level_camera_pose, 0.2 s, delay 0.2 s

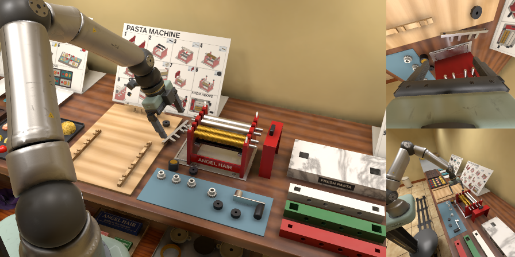R -55 668 958, 37 93 3, 41 -20 89, 110. Base. Camera 777, 1 59 81, 100 -2 0
R486667489537593503541480589110 B500500500

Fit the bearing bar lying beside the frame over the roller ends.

R488680507538589476548503587110
